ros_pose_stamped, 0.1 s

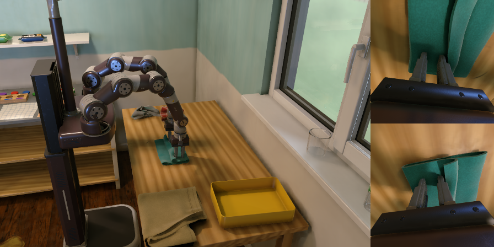R 475 -79 27, -3 1 -100, -100 0 3, 25. L 473 91 27, -4 0 -100, -100 0 4, 25. Base. Camera 145 -1558 1074, 21 85 -49, 97 -23 1
right_pose: {position: {x: 0.4755, y: -0.0787, z: 0.0274}, orientation: {x: 0.706, y: -0.708, z: -0.015, w: 0.009}}
right_gripper: {position: 0.0249}
left_pose: {position: {x: 0.4731, y: 0.0911, z: 0.0265}, orientation: {x: 0.707, y: -0.707, z: -0.014, w: 0.012}}
left_gripper: {position: 0.0247}
base: {forward: 0.0000, left: 0.0000, turn_left: 0.000}

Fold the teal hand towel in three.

right_pose: {position: {x: 0.4707, y: -0.0789, z: 0.0258}, orientation: {x: 0.706, y: -0.708, z: -0.015, w: 0.011}}
right_gripper: {position: 0.0291}
left_pose: {position: {x: 0.4685, y: 0.0908, z: 0.0246}, orientation: {x: 0.707, y: -0.707, z: -0.014, w: 0.013}}
left_gripper: {position: 0.0286}
